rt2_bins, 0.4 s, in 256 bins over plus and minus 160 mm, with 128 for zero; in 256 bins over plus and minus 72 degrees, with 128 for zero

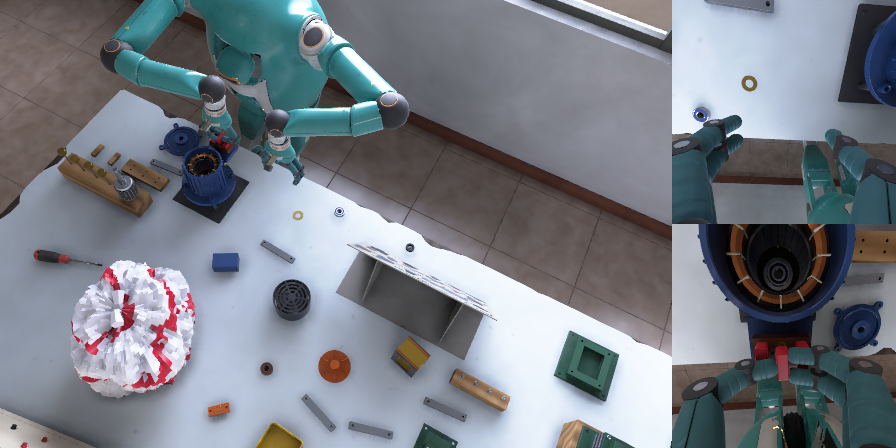R 328 53 171, 0 -7 -100, 7 -100 7, 8, tips 0 -14 129, 12 11 130, -12 11 130. L 320 269 151, 0 -1 -100, 4 -100 1, 91, tips 0 55 145, 12 -54 146, -12 -54 147. Base. Camera 1034 816 1529, -41 -20 -89, -50 86 4

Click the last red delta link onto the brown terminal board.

0 128 128 124 128 128 128 255 128 128 128 128 127 127 128 128 128 128 128 128 128 128 128 70 128 128 128 128 128 128 128 128 128 128 128 128
